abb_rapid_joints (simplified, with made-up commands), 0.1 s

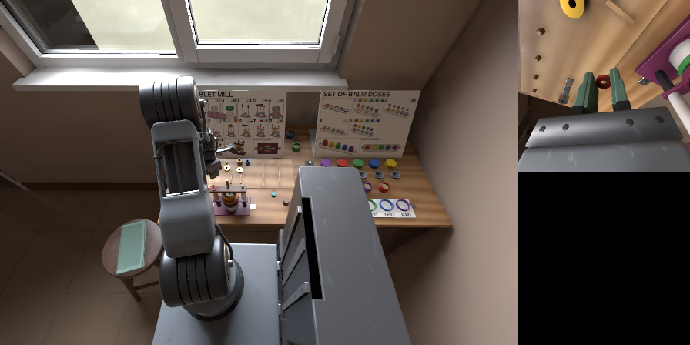R joints 79 46 107 0 27 59, 144 -428 811, 0 0 -100, -67 74 0, 21. Torso joints 529. Base. Head -89 54. Camera -58 93 1547, 1 -58 -81, -100 -2 0
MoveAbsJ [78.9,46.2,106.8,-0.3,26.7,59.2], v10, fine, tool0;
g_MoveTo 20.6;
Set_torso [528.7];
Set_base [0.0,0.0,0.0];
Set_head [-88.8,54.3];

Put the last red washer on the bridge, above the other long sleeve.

MoveAbsJ [80.2,37.8,110.9,-0.1,31.6,61.2], v400, fine, tool0;
g_MoveTo 10.8;
